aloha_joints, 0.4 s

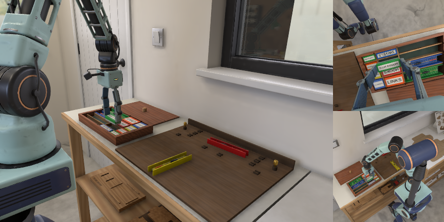R joints -31 26 6 113 -5 41 39, 388 261 85, 1 0 -100, -3 100 0, 78. Torso joints 343. Base. Camera -46 -588 433, 61 72 -34, 76 -65 1
[-0.547, 0.450, 0.106, 1.980, -0.083, 0.710, 0.673, 0.56, 0.343, 0.000, 0.000, 0.000]

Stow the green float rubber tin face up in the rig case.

[-0.542, 0.472, 0.107, 1.983, -0.076, 0.687, 0.672, 0.50, 0.343, 0.000, 0.000, 0.000]
